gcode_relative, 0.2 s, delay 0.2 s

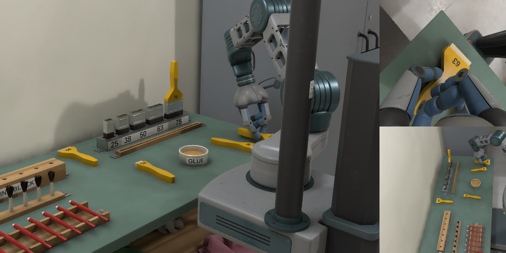R 372 -383 33, -38 0 -93, -2 100 0, 11, tips 0 -14 158, -15 0 128, 0 15 160, 23 0 97. Base. Camera -534 1012 615, 62 -72 -33, -75 -66 2

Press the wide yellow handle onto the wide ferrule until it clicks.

G91 G1 X25.3 Y16.0 Z34.4 A0.2 B-8.8 C0.0 S0.0
